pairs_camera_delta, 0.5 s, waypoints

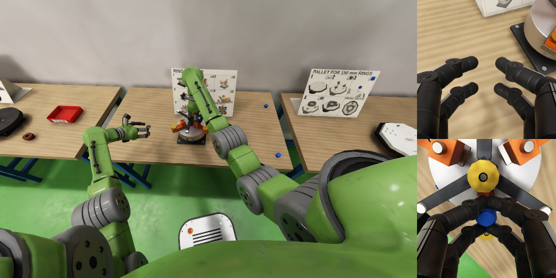R -62 -109 775, 0 56 83, 55 -69 47, 0, tips 19 -4 146, 18 7 146, -18 5 147, -18 -6 147. L -349 -58 768, 33 -22 92, 90 35 -24, 19, tips 18 18 147, 18 -18 147, -18 -18 147, -18 18 146. Base. Camera 747, 0 -56 -83

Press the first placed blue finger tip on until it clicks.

R: position x=-1 y=-2 z=-3 rotation rx=+0.3 ry=-0.1 rz=+0.0 thumb thumb_x=-1 thumb_y=+27 thumb_z=-17 index index_x=+0 index_y=-37 index_z=-26 middle middle_x=+0 middle_y=-38 middle_z=-28 ring ring_x=+0 ring_y=+39 ring_z=-29 | L: position x=+0 y=+0 z=+0 rotation rx=+0.0 ry=-0.1 rz=+0.0 grip=+1 index index_x=+0 index_y=+0 index_z=+0 middle middle_x=+0 middle_y=+0 middle_z=+0 ring ring_x=+0 ring_y=+0 ring_z=+0 | base forward=+0 left=+0 turn_left=+0.0
